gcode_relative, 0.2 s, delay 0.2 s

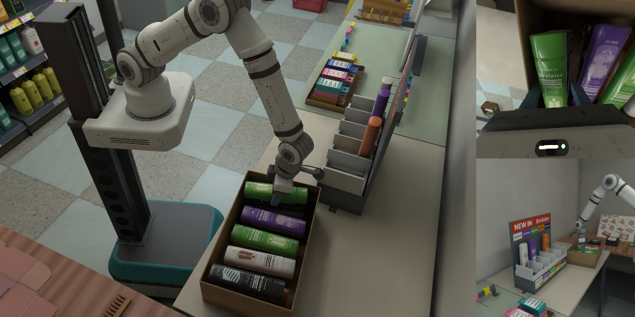R 487 -233 100, -17 14 -97, -5 -99 -14, 60. Base. Camera 456 -936 937, -8 70 -71, 99 11 -1

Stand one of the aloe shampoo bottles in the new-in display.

G91 G1 X0.0 Y0.0 Z0.0 A0.0 B0.0 C0.0 S44.4
